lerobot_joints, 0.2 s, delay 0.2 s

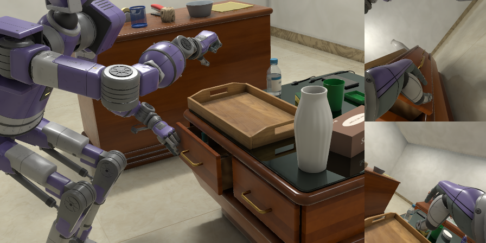R joints 120 6 -85 94 -140 18 -135, 507 295 463, 8 69 -72, 28 68 68, 35, tips 15 12 124, 15 81 126, 7 43 74, -10 40 66. L joints 6 24 25 74 126 -54 -139, 299 390 27, 52 -3 -86, -65 63 -42, 13, tips 15 -27 124, 16 -66 125, 6 -43 75, -10 -40 67. Torso joints 144. Camera 995 -1164 880, -36 85 -39, 93 35 -8
{"right_j1.pos": 119.5, "right_j2.pos": 6.4, "right_j3.pos": -85.0, "right_j4.pos": 94.5, "right_j5.pos": -140.2, "right_j6.pos": 17.7, "right_j7.pos": -134.6, "right_grip.pos": 37, "right_thumb_x.pos": 15.0, "right_thumb_y.pos": 11.7, "right_thumb_z.pos": 124.3, "right_index_x.pos": 15.3, "right_index_y.pos": 81.2, "right_index_z.pos": 125.5, "right_middle_x.pos": 6.6, "right_middle_y.pos": 43.1, "right_middle_z.pos": 74.3, "right_ring_x.pos": -10.2, "right_ring_y.pos": 40.1, "right_ring_z.pos": 66.2, "left_j1.pos": 5.6, "left_j2.pos": 23.6, "left_j3.pos": 24.5, "left_j4.pos": 73.8, "left_j5.pos": 125.8, "left_j6.pos": -54.4, "left_j7.pos": -138.8, "left_grip.pos": 14, "left_thumb_x.pos": 14.7, "left_thumb_y.pos": -26.6, "left_thumb_z.pos": 124.3, "left_index_x.pos": 15.5, "left_index_y.pos": -66.4, "left_index_z.pos": 125.1, "left_middle_x.pos": 6.3, "left_middle_y.pos": -43.3, "left_middle_z.pos": 74.7, "left_ring_x.pos": -10.1, "left_ring_y.pos": -39.9, "left_ring_z.pos": 66.6, "t1.pos": 143.8}

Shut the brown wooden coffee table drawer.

{"right_j1.pos": 119.6, "right_j2.pos": 6.4, "right_j3.pos": -85.1, "right_j4.pos": 94.4, "right_j5.pos": -140.2, "right_j6.pos": 17.6, "right_j7.pos": -134.7, "right_grip.pos": 37, "right_thumb_x.pos": 15.0, "right_thumb_y.pos": 11.6, "right_thumb_z.pos": 124.3, "right_index_x.pos": 15.3, "right_index_y.pos": 81.0, "right_index_z.pos": 125.5, "right_middle_x.pos": 6.6, "right_middle_y.pos": 43.1, "right_middle_z.pos": 74.4, "right_ring_x.pos": -10.2, "right_ring_y.pos": 40.1, "right_ring_z.pos": 66.3, "left_j1.pos": 10.1, "left_j2.pos": 27.9, "left_j3.pos": 22.8, "left_j4.pos": 68.5, "left_j5.pos": 127.4, "left_j6.pos": -54.9, "left_j7.pos": -137.5, "left_grip.pos": 14, "left_thumb_x.pos": 14.4, "left_thumb_y.pos": -26.4, "left_thumb_z.pos": 124.2, "left_index_x.pos": 15.6, "left_index_y.pos": -66.8, "left_index_z.pos": 125.6, "left_middle_x.pos": 6.2, "left_middle_y.pos": -43.3, "left_middle_z.pos": 74.7, "left_ring_x.pos": -9.1, "left_ring_y.pos": -40.9, "left_ring_z.pos": 66.6, "t1.pos": 143.8}
